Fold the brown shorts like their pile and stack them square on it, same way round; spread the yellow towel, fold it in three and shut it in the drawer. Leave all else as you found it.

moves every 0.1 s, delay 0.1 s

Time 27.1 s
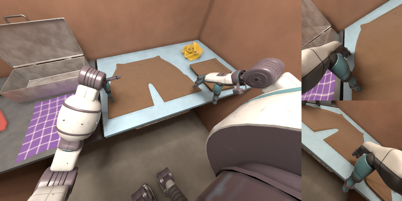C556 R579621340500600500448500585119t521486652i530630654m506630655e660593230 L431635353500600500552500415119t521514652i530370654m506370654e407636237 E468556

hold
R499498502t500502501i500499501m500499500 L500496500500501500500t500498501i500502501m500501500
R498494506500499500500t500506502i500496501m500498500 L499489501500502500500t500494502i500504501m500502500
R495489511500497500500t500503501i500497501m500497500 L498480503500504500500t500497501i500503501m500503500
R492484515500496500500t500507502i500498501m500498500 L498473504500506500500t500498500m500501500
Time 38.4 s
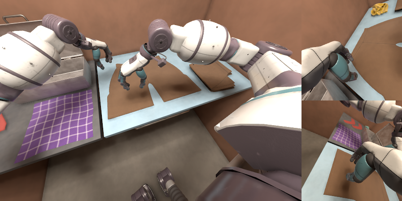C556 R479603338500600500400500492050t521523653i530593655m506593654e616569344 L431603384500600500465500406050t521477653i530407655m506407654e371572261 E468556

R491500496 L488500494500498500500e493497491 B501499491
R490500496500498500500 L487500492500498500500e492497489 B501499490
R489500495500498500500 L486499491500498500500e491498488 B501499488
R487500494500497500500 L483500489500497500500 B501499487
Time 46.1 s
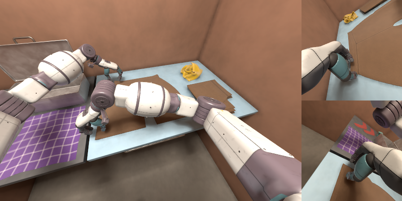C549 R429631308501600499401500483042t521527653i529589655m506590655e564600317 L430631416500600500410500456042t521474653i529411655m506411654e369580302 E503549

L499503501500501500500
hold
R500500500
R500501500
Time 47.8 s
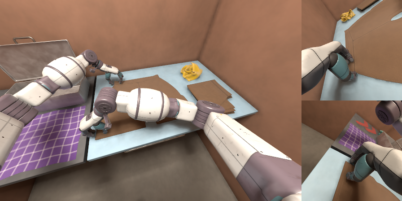C549 R429639308500600500401500483043t521527653i529589655m506590655e565605314 L429638415500600500409500458042t521474653i529411655m506411654e370583301 E503549

R500503500 L500503500
R500503500 L500504500
R500503500 L500504500
R500504501 L500504500
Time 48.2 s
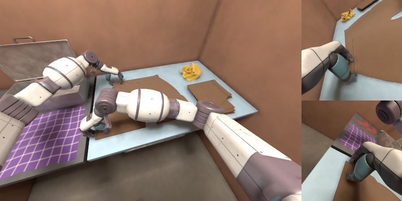C549 R429640308500600500401500483043t521527653i529589655m506590655e565605314 L429640415500600500409500458042t521474653i529411655m506411654e370584301 E503549

hold
R500503501 Li501499500m500499501
L500504500
Rt500501500i500497500m500499500 Lt500499500i500501500
Rt500505499i500495499m500498499 Lt500492499i500506499m500501500
Rt501511498i500492498m500496499 Lt501486497i500510498m500504499
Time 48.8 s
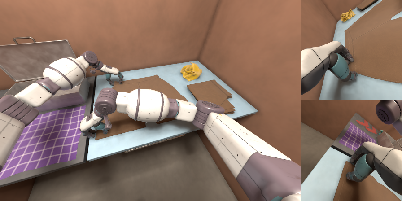C549 R429640308500600501401501483042t521527653i529589655m506589655e565605314 L429640415501600500409501458042t521473653i530411655m506411654e370584301 E503549

Rt501515498i500491498m500495499 Lt501482496i500512497m500505498
Rt502522495i500487497m500493498 Lt502480495i500514497m500507499
Rt503524493i500485496m500492498 L499503500t501487497m500505499
R499502500t502514496i500491498 L499503500t500495499i500506499m500503500
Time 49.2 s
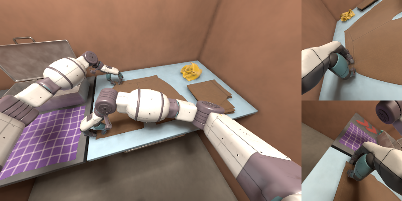C549 R429640308500600501401501483020t522540651i529578653m506584653e565605314 L430640415500600500409501458015t523456650i530422652m506418652e370584301 E503549

R500502500t500500501i500499500m500497500 Lt499502501i500503500m500501501
R500502500t500495502i500502501m500499501 Lt499504502i500501501
R500502500t500493503i500503502 L499504500t499505502i500499501m500500501
Rt500493503m500500502 Lt500505502
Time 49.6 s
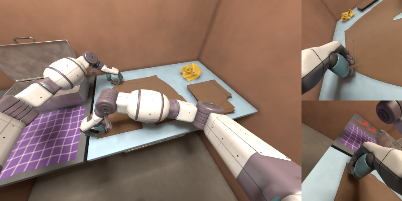C549 R429641308500600501401500483005t522549649i529572652m506578652e565606314 L430640415500600500409501458011t522454650i530425653m506421653e370584301 E503549

R500503500t499493503i500503502 Lt500504501i500499501m500500501
R500504501 L499504500t500504501i500498501
Ri500501501
R500504501t500495501i500502500 Lt500503501i500497501m500499501
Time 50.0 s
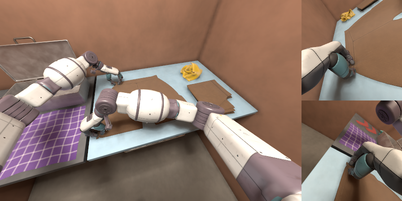C549 R429640308500600501402500483011t522544651i529574653m506578654e565606314 L430640415500600500409501458017t522460652i530425653m506421653e370584301 E503549

Rt500493502i500505501m500503501 Lt500504501i500496501m500498501
R500503501t500490502i500508501m500505501 Lt500506501i500493501m500497501
Rt500490502i500508501 Lt500506501i500493501m500496501
Rt500490501m500504500 Lt500506501i500493501
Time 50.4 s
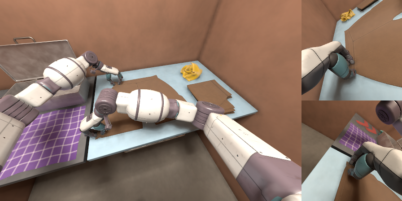C549 R429640308500600501401500483019t521540652i529579654m506580654e565606314 L429640415500600500409500458022t522463653i530422654m506420654e370584301 E503549

Rt500491501i501504500m500503500 Li500494501m499496501
Rt500491501i501503500m500503500 L500504500t500504500
Li500495501
Rt500497501m500501500 Lt500499500i500499500m500499500
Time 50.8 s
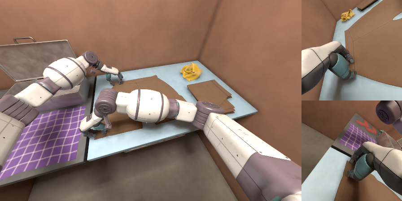C549 R429640308500600501401500483028t521535652i530583654m506584654e564606314 L429640415500600500409500458029t521467653i530418654m505418654e370584301 E503549

R501503502t501507499i499496499m500497499 Lt501491499i500503500m500502500
Rt502518495i499489497m500493498 L500504501t501482496i500509498m501504499
Rt503528491i499483495m500490497 Lt502476493i500514496m501507498
Rt504530489i500482494m500490497 Lt502474490i500517494m501509497
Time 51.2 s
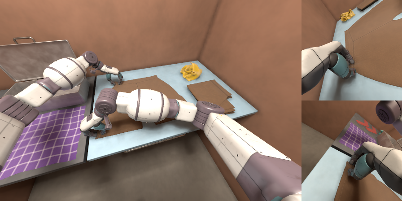C549 R429641308500600501401500483012t522546650i529576652m506580653e565606314 L430640415500600500409501458014t522456651i529423653m506420653e370584301 E503549

R499502500t503520492i500487496m500492498 L499503500t502484494i500512496
Rt502514495i500489497 Lt502490497i500509498m500503500
R500502499t501509497i500491498m500498500 L499503500t501495499i500506499
R500503500t501504499i500494499m500500501 Lt501499500i500504499m499500501
Rt500500501i500496500m500501502 L500504500t500502502i500502500m499499501
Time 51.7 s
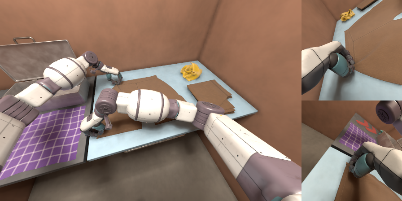C549 R429641308500600501401500483000t522554649i530573652m506572651e565606314 L429640415500600500409500458000t522447649i530427653m506427652e370584301 E503549

Rt500497502i500498501m500501502 Lt500504502i500501500
Rt500496502i500500501m500501501 Lt500506503i500499501m500498502
Rt500496502 L499505500t500505502
Rt500494502i500503501m500502501 Lt500506502i500498501
Rt500490502i500505501m500503501 Lt500507501i500497501m500497501
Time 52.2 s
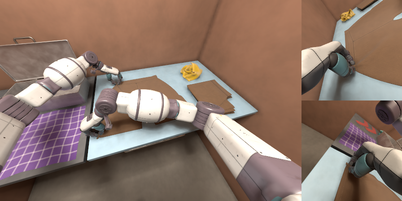C549 R429641308500600500401500483002t522550651i530571653m506573653e565606314 L430640415500600500409500458005t522452651i530427653m506426653e370584301 E503549

Rt500490502m500503501 L500504500t500507501i500496501
R500503501t500489502i500506501m500503501 Lt500507501m500497501
Rt500490502i500505501 Li500496502m500497502
Rt500497501i500502500m500501500 Lt500502501i500497501m500498501
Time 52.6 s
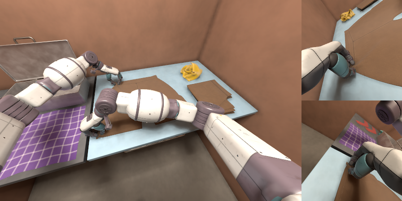C549 R429640308500600501401500483011t521544652i530575654m506576654e565606314 L430640415500600500409500458013t521459652i530426654m506425653e370584301 E503549

R501504501t501505499i500497499m500498499 Lt501493498i500502499m500501500
Rt502514497i500491498m500495499 Lt502483495i500508497m500504498
R500503501t503521493i500486496m500493497 Lt502478493i500512496m500506498
Rt504528488i499482493m501491496 Lt503474490i499516494m500508497
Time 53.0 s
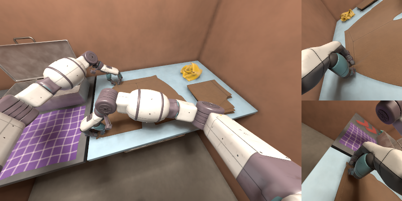C549 R429640308500600501401500483007t521546651i530573653m506574654e565606314 L430640415500600500409500458007t522454651i530427653m506426653e370584301 E503549

Ri499483493m501492496 Lt503474488i499518492m500508497
R500503500t504525488i499481492m500493498 Lt503473487i499519492m501507497
Rt504526488i500480492m500494498 Lt504473487i500520492m501507497
Rt504527488m500493498 L499504501t504473487i500521491
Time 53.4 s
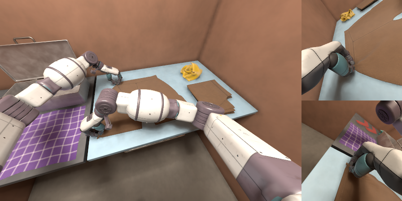C549 R429641308500600500401500483000t521553650i529571653m506569651e565606314 L430640415500600500409500458000t522448650i529428653m506431651e370584301 E503549

Rt504525489 Li499521492
R500504500t504527487i499478491m501492497 Lt503473487i498522491m500507498
Rt504528486i498477490 Lt503472487
Rm500492496 Lt504471486i501523490
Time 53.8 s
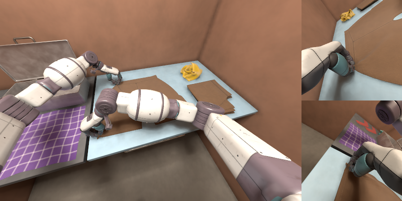C549 R429641308500600500401500483000t522554650i531571653m506568652e565606314 L430640415500600500409500458000t522447650i528429653m506433651e370584301 E503549

R500503501t505529486m500492496 Lm500507497
R500504502500500500500 Lt504471486i500524490
L499505500m501507497
Lt504471486i494520491m501508497
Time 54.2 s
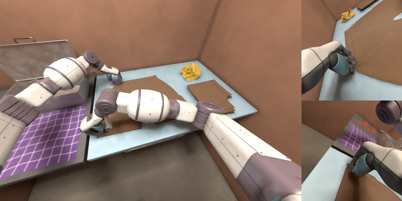C549 R429640308499600500402499483000t518554650i525571653m505567652e565606314 L430640415500600500409500458000t522446650i535432653m506433652e371584301 E503549

Li494520491
hold
Lt505471485i496522490
Lt504470485m501509496
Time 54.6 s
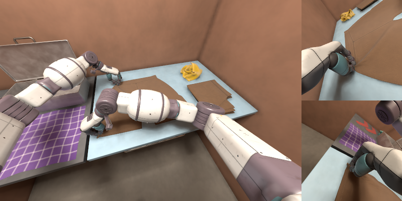C549 R429640308499600500402499483000t519554650i525571653m506567652e565606314 L430640415500600500409500458000t522446650i535432653m506433652e370584301 E503549

Li493519491
Li491513494
hold
Li492514493
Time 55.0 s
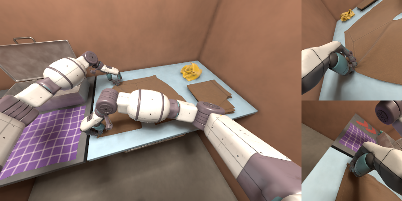C549 R429640308499600500402499483000t519554650i525571653m506567652e565606314 L430640415500600500409500458000t522444650i537438652m506433652e370584301 E503549

Li495519491m501511496
Lt506473486i496520490
hold
hold
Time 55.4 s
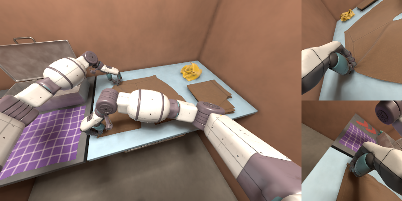C549 R429640308499600500402499483000t519554650i525571653m506567652e565606314 L430640415500600500409500458000t521442649i534436653m506432653e370584301 E503549

Li498520490
Lt507473486m501513494
hold
hold
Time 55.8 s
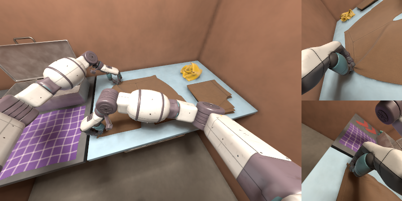C549 R429640308499600501402499483000t519554650i525571653m506567652e565606314 L430640415500600500409500458000t518442649i529435653m506430654e370584301 E503549

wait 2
R500499501 L499504501
R500494501 L499501501
R501487501i503476490m501491496 L500496501
R502480501 L501491501
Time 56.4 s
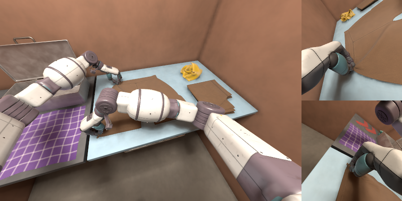C549 R429639308499600500402500483000t519554650i525571653m506568652e565606314 L430639415500600500409500458000t518442649i529435653m505430654e370584301 E503549

R504475501500500499500 L502487501500499500500
R505473500t507530486 L504484501
R505472501 L504484501
R506473502m501491496 L505484502
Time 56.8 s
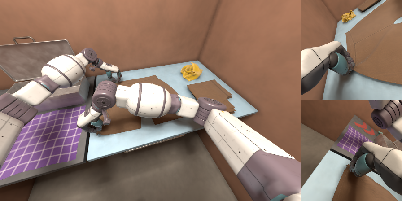C549 R431628309500600501401500483000t519554650i525571654m506567653e565599317 L431634415500600500410500457000t518442649i529435653m505430655e370582302 E503549

R508473502t507530485i504475489 L505485502
R510472502m501490495 L507484502
R512473503 L508485502
R513474504 L509485502
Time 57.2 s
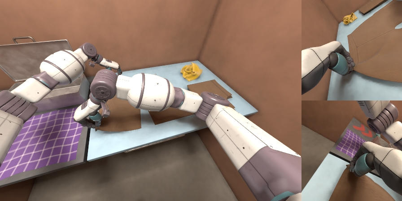C549 R434618309500600501401500483000t519554651i524571654m506567653e567595319 L433628416500600500410500457000t518442649i529435653m505430655e371580303 E503549

R515475504 L509486502
R515476504 L509486503
R516477504t507531485e512484505 L509487503e503492506
R517478504 L510487503
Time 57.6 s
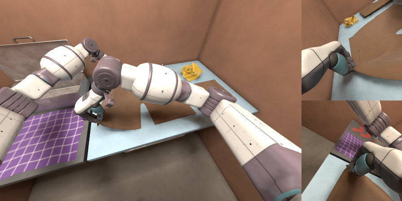C549 R440607311500600501401500483000t519554651i525571654m506567653e571590321 L437622417500600500410500457000t518442649i529435653m505430655e372578305 E503549

R518479505 L510488503
R519479505 L512488503
R521479505 L513489503
R522480506 L514489504
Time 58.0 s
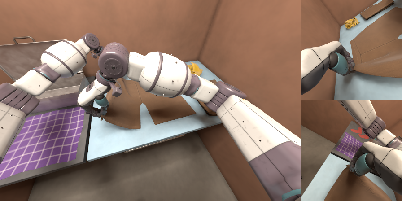C549 R447598313500600501401500483000t519554651i525571654m506567653e577584322 L441616418500600500410500457000t518442649i529435653m505430655e374575307 E503549

R523481507 L514489504
R523483506 L514490504
R524485506 L514491504
R524486506 L515492504
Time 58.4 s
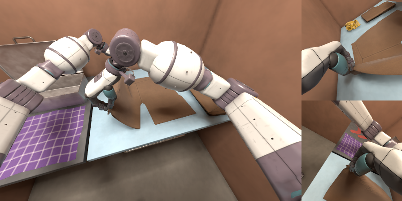C549 R457590316500600501401500483000t519554651i525571654m506567653e585580321 L447612420500600500410500457000t518442649i529435653m505430655e377574310 E503549

R524487507 L515493504
R524489507 L515494504
R525489507 L515494504
R526490507 L516494504
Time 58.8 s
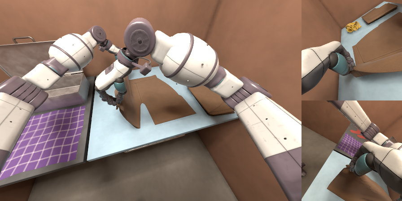C549 R467584318500600500402500483000t519554651i525571654m506568653e593578319 L453609421500600500410500457000t518442649i529435653m505430655e381573313 E503549

R526490507 L516495504e509494508
R527491507 L517496505
R527492508 L516495505
R527493507e522493491 L516496504
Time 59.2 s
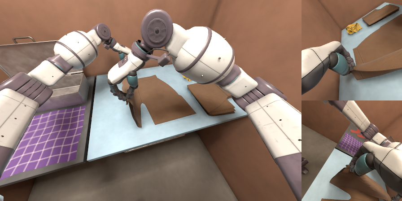C549 R479580322500600501401500483000t519554651i525571654m506568653e604576315 L461606423500600500410500457000t518442649i529435653m505430655e386571317 E503549

R526495507 L515497504
R523496506 L514498504
R517497505 L510499503
R511498503 L507499502
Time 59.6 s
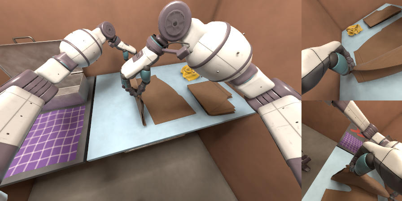C549 R489578324500600500401500483000t519554651i525571654m506568653e611575311 L466605425500600500410500457000t518442649i529435653m505430655e390570319 E503549

R505499501
R502500500500500499500
R500500500
L500500500
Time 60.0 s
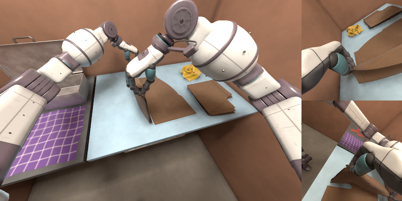C549 R492578325500600500402500483000t519554651i525571654m506568653e613574310 L468605425500600500410500457000t518442649i529435653m505430655e391570320 E503549

hold
hold
hold
hold
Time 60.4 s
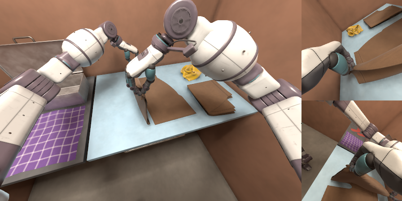C549 R492578325501600500402501483000t519554651i525571654m506568653e613574310 L468605425500600500410500457000t518442649i529435653m505430655e391570320 E503549

hold
hold
hold
hold
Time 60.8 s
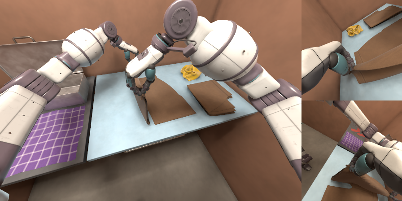C549 R492578325501600500402501483000t519554651i525571654m506568653e613574310 L468605425500600500410500457000t518442649i529435653m505430655e391570320 E503549

hold
hold
hold
hold
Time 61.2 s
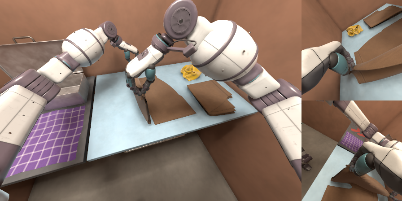C549 R492578325501600500402501483000t519554651i525571654m506568653e613574310 L468605425500600500410500457000t518442649i529435653m505430655e391570320 E503549

hold
hold
hold
hold
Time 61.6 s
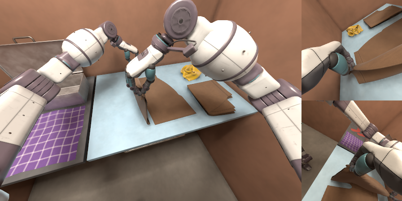C549 R492578325501600500402501483000t519554651i525571654m506568653e613574310 L468605425500600500410500457000t518442649i529435653m505430655e391570320 E503549

hold
hold
R505500501 L503500501
R510500503500499501500 L505500502500500501500
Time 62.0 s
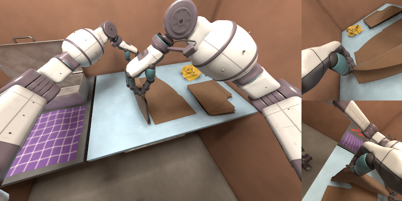C549 R492578325501600500402501483000t519554651i525571654m506568653e613574310 L468605425500600500410500457000t518442649i529435653m505430655e391570320 E503549

R516500504499499502500 L509500503
R521501505499500503500 L512500503499500501500
R525502507499500504500 L515502504
R528503508499500504500 L516502504500501501500
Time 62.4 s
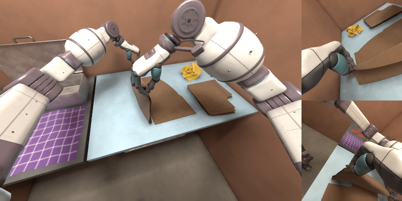C549 R498578327498600499402498482000t519554651i525571654m506568653e618576306 L471605426499600499410499457000t518442649i529435653m505430655e394570322 E503549

R529504508499500504500 L516503504500500502500
R528505508499499504500 L516502505500500502500
R528506508499499503500e522504479 L516503505
R528506508500500503500 L515503505499500501500
